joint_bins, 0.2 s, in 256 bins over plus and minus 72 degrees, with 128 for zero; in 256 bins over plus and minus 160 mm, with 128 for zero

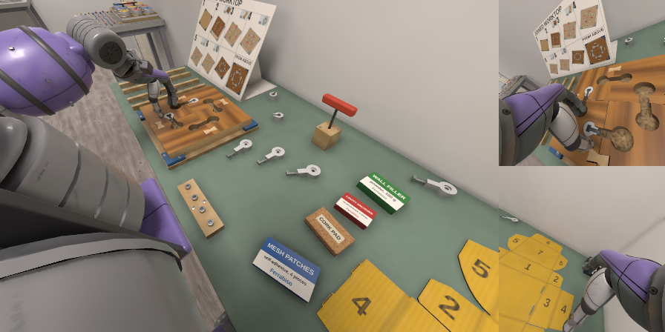R joints 118 117 -38 127 107 -93 26, 277 -417 283, 0 0 -100, 99 -17 0, 96, tips 15 -12 123, 21 106 124, 4 106 125, -13 107 122. L joints 137 130 -95 115 67 -67 27, 260 613 67, -1 1 -100, -75 -66 0, 51, tips 14 -13 124, 24 -79 125, 7 -79 125, -10 -40 62. Torso joints 353. Base. Head 53 49. Camera 155 62 379, 39 52 -76, 80 -60 0

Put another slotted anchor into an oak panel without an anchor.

128 128 128 128 128 128 128 255 128 128 128 128 128 128 128 128 128 128 128 128 129 122 129 130 127 125 133 140 128 127 128 128 128 128 128 128 128 128 128 129 129 128 128 128 128 128
